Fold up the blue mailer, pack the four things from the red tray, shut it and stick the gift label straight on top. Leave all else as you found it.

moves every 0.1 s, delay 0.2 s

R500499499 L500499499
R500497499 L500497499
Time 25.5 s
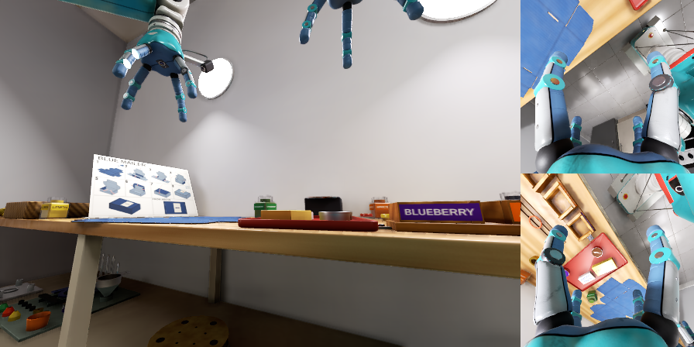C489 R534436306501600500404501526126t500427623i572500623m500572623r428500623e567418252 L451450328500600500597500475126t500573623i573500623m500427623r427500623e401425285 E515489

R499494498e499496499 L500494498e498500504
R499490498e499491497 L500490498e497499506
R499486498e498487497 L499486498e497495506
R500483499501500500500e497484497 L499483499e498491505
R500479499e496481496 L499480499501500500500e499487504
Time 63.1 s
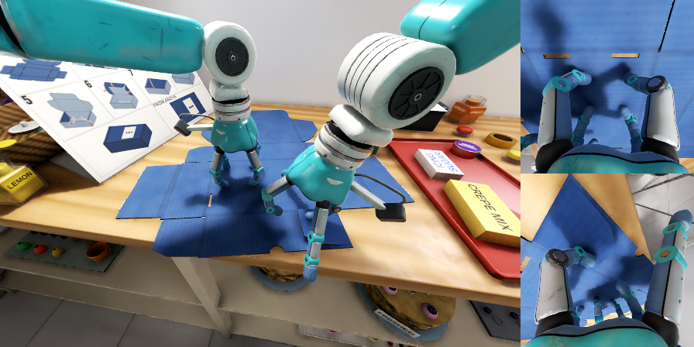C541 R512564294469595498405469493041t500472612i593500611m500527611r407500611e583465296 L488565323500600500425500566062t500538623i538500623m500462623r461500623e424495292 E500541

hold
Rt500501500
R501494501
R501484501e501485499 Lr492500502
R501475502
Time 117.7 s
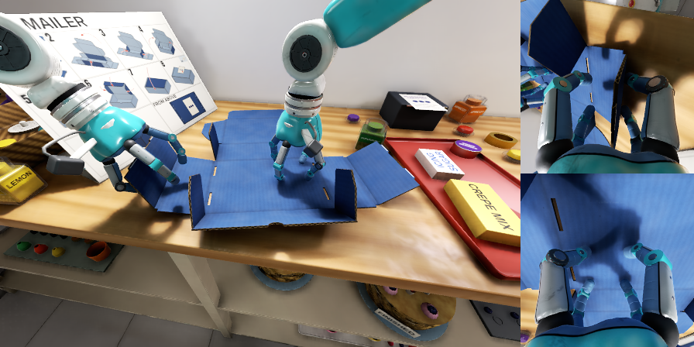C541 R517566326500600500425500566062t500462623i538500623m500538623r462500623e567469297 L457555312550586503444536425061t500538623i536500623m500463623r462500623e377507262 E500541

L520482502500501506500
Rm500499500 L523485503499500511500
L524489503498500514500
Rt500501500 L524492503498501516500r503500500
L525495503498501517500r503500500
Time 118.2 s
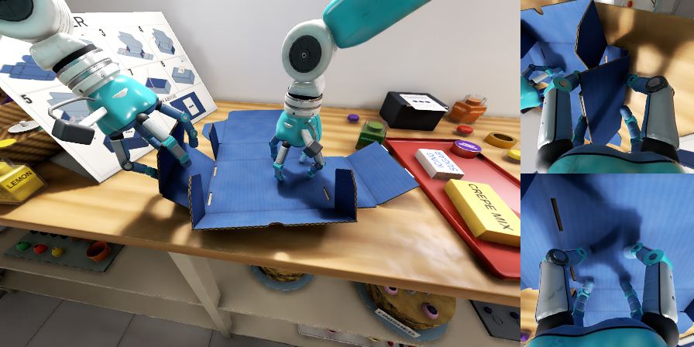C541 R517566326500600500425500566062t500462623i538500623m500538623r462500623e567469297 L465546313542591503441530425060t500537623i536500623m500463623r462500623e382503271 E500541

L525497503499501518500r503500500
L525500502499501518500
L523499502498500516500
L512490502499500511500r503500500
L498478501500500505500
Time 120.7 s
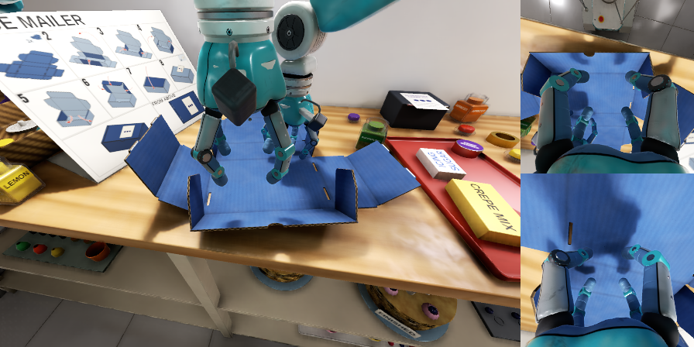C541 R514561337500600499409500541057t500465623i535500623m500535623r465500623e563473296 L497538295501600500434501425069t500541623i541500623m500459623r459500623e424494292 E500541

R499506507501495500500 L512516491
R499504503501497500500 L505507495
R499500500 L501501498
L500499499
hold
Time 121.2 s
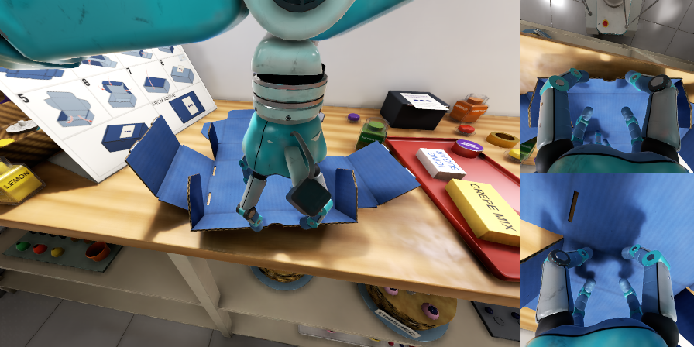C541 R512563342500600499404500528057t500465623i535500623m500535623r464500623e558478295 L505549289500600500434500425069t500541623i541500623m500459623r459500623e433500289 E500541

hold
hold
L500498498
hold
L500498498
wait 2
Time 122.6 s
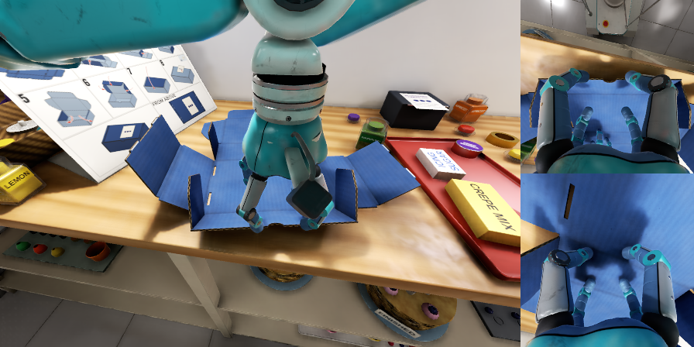C541 R512565343500600500404500528057t500465623i536500623m500535623r465500623e556481294 L505549289500600500434500425069t500541623i541500623m500459623r459500623e432500289 E500541

hold
Rm500501501r499500501 L500510501
R500512499m500502501 L500521501
R500513499i499500501 L499525503
R500514499r498500501 L499523507
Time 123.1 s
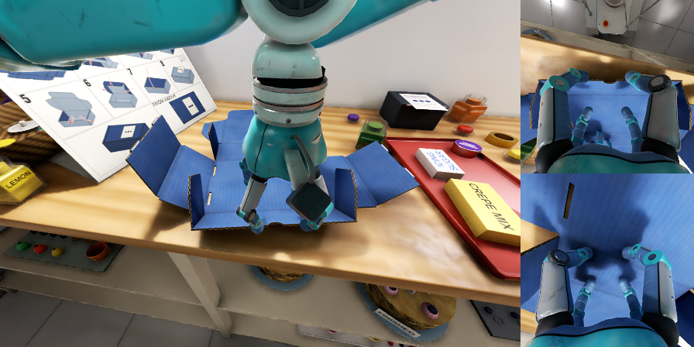C541 R511565343500600500404500528057t500464623i536500623m500535623r465500623e555481295 L505551289500600500434500425069t500541623i541500623m500459623r459500623e432501289 E500541

R500515499 L499513513
L499502517
Rr498500502 L499493520
Rt500500501i499500502m500503502 L498490520
L497490523
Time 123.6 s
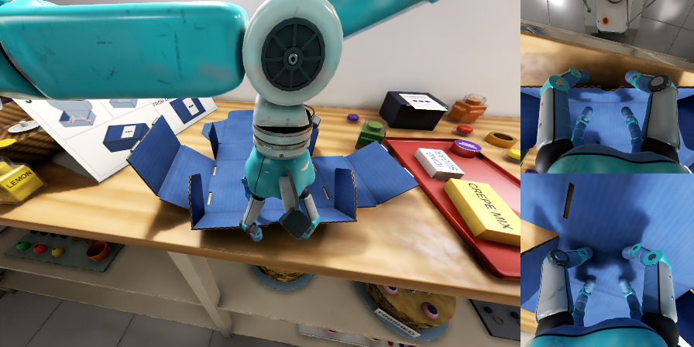C541 R511566344500600500404500528057t500464623i536500622m500535623r465500623e555482295 L505560294500600500434500425070t500542623i541500623m500459623r459500623e432504288 E500541

R500516499r497500502 L497493524t500499500i498500500m500502500r502500500
L498496524t500498500i501500500m500499500r499500500
Rm500504501 L498498523499500500500t500497500m500499500
L499505516497500499500i501500500m500499500r499500500
L500512509495500499500t500496500
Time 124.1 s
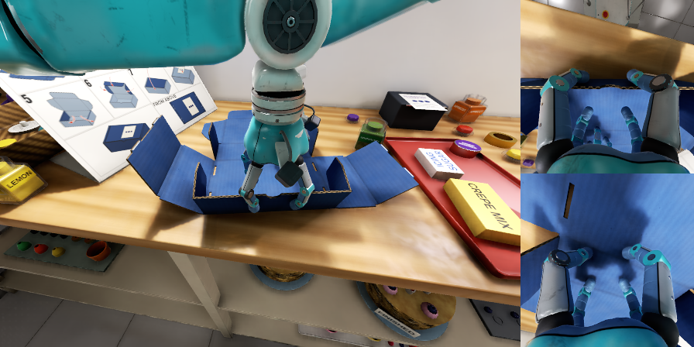C541 R511565344500600500404500528057t500464623i536500623m500535623r465500623e555482295 L504555303500600500434500425072t500544623i541500623m500459623r459500623e433500290 E500541

L500515505494500500500i498500500
Rr496500501 L499513504494500500500i497500500
Rm500505501 L499509504496500499500t500496500
L499504504i497500499
Ri498500502 Lt500496500
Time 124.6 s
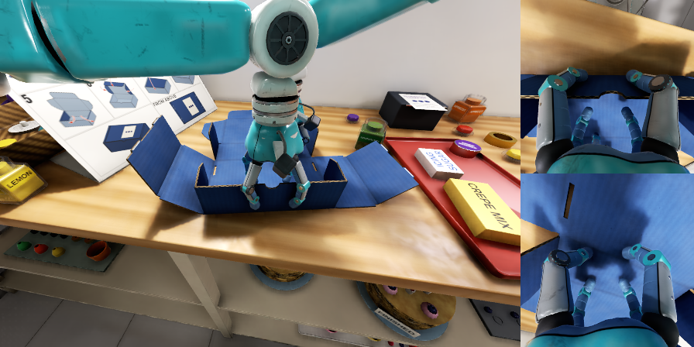C541 R511565344500600500404500528057t500464623i536500623m500535623r465500623e555482295 L504560306501600491434494425071t500543623i543500623m500458623r458500623e435502289 E500541

Li497500500
Rr495500501 L499503504i497500500
Rm500506501 L499508504
L499514504i496500500
L499513503
L499509503
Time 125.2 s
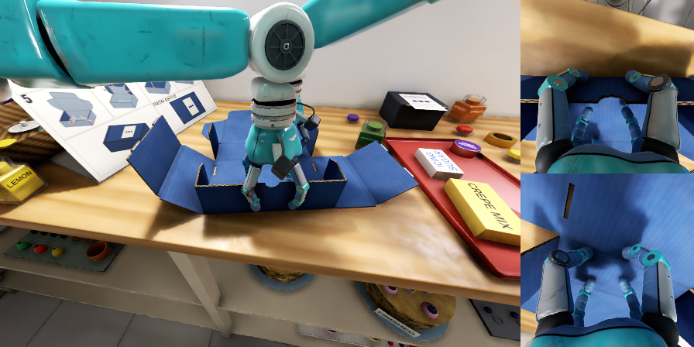C541 R511565344500600500404500528057t500464623i536500623m500535623r465500623e555482295 L504562307502599490434494425069t500541623i542500623m500458623r458500623e435503289 E500541

Rt500499499m500506501 L498508503499500501500
hold
Rr495500502 Lt500499501i498500501
Rr495500502 Lt500500501i499500501r500500501
Rt500501500 L498508503
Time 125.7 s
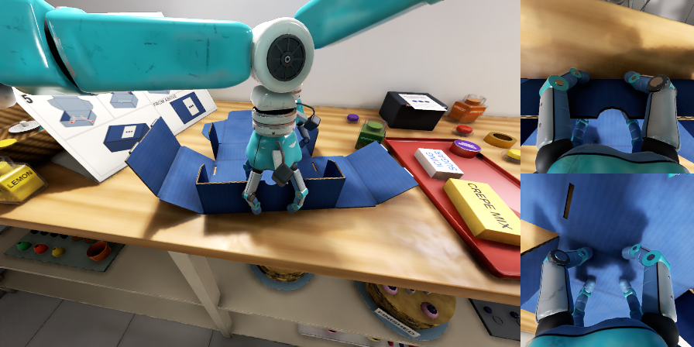C541 R511565344500600500404500528058t500464623i536500623m500536623r465500623e555482295 L504564307501600490434494425068t500540623i541500623m500458623r458500623e435504289 E500541

Rt500501501r495500502 L498510504
Ri499500501 L498513504
L498515503t500500499
Ri500500501m500504501 L498515503
R500517500m500503501 L498515504i499500500r500500502
Lm500500501
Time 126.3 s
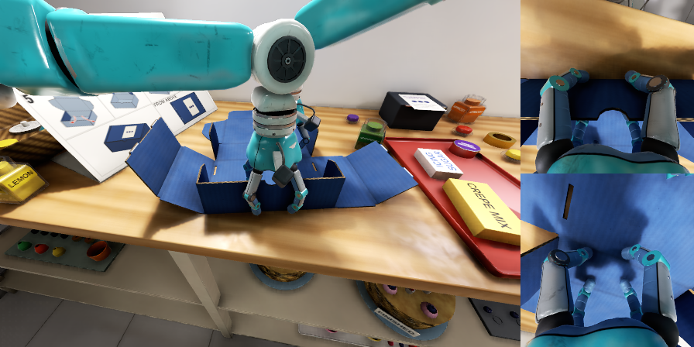C541 R512566344500600500404500528059t500464623i535500623m500537623r464500623e555482295 L504564307501600492434494425070t500541624i541500624m500458623r458500622e436504289 E500541

Ri500500502
hold
R500501504i501500502m500502501 L498515504i499500499r500500503
R500497502 L498516504
R500490500m500499500r497500501
R501471499500501500500i500500499m500497499r503500499
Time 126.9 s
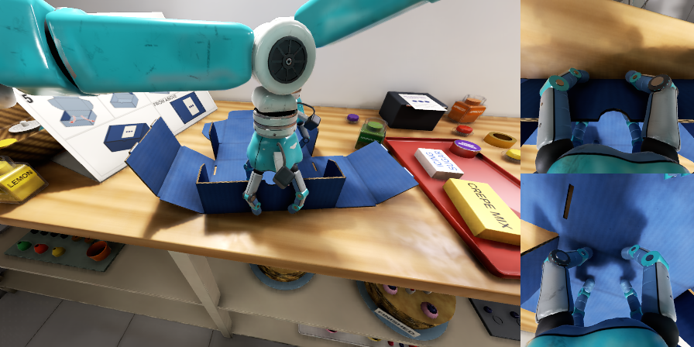C541 R511565344500600500404500528061t500464623i535500624m500539624r461500624e555482295 L505564307501600492434495425069t500542623i542500623m500459622r459500622e436504288 E500541

R501455502499502501500
R502457507497507504500r504500499e512473504 Lr499500503
R504469510496512506500r502500499e510483502 Lm500498502r499500504
R505481511495515508500 Li499500501r498500504
R505490511495515508500
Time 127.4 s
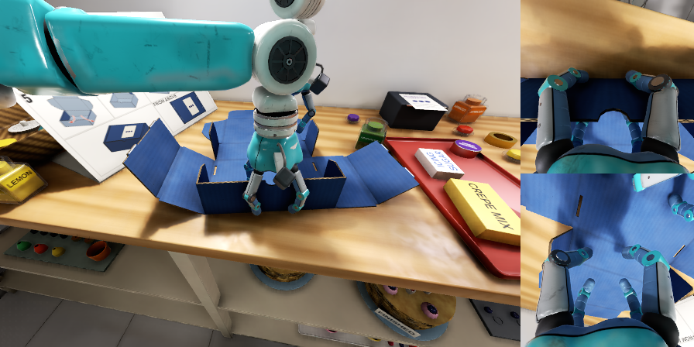C541 R512548344496600498406497535058t500464623i536500624m500536623r463500624e561470297 L505564307501600493434495425069t500542623i542500623m500459623r459500622e436504288 E500541

R505496512495515508500
R506498512495516508500 Lm500497501
R506499512495516508500 L498516502t500499501i498500500r497500503
R505500512495515508500
R505500512495515508500 Lm500496501r496500503
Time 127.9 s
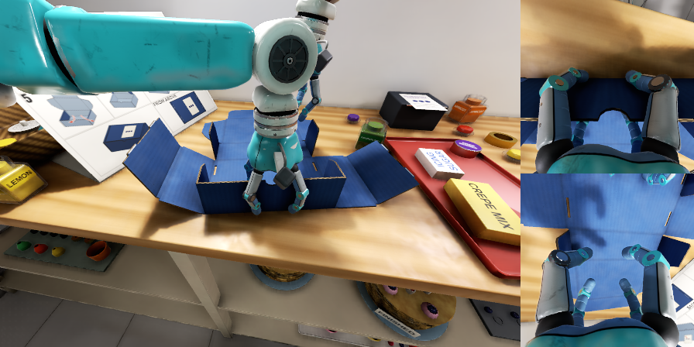C541 R514543349480598493422489561058t500464623i536500624m500536623r464500623e566470297 L505564307501600493434495425069t500542623i542500623m500459623r460500623e436504288 E500541

R505500511495516508500
R505500511495516509500 Lt500499500
R505500511495515509500 Lr495500503
R505500511495515508500
R505500511495515508500 Lm500495501
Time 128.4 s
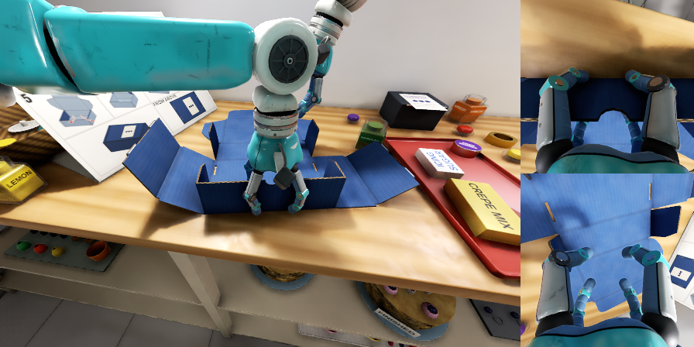C541 R516542354463593493445485582058t500464623i536500624m500536623r464500623e570475297 L504564307501600493434495425069t500542624i542500623m500459623r460500623e436504288 E500541

R505500511495516508500e507502500 Lr494500503
R505500511495515508500e507501499 Lt500499499
R504499510496513507500e508504499 Li498500500r494500502
R503501508497510505500 Lm500494501r493500502
R503501507498507503500
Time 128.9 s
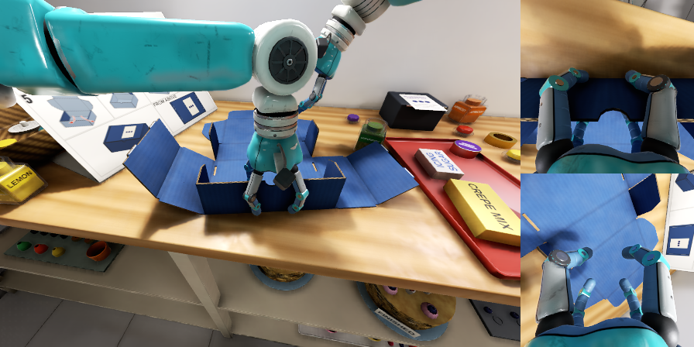C541 R518542358448586497473487595058t500464623i536500624m500536623r464500623e574477297 L505564307501600493434495425069t500542623i542500623m500459623r460500623e436504288 E500541

R502501505498505502500
Lr492500503
Lm500493501
hold
hold
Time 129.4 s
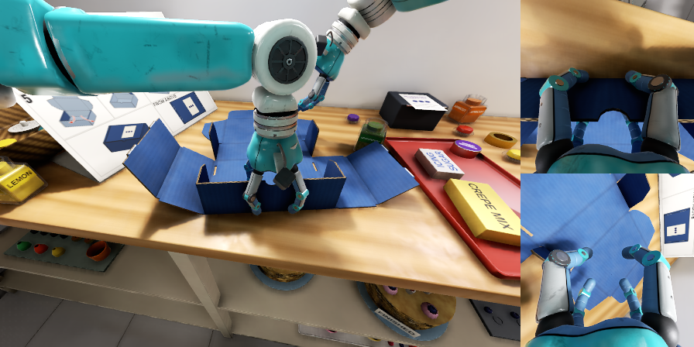C541 R519541360444583500484489598058t500464623i536500624m500536623r464500623e576479296 L505564307501600493434495425069t500541623i542500623m500459623r459500623e436504288 E500541

Lr491500502
Li497500499
R500502504
R500503505 Lm500492501
Li498500500r490500503
hold
Lt500500501
Lm500491501
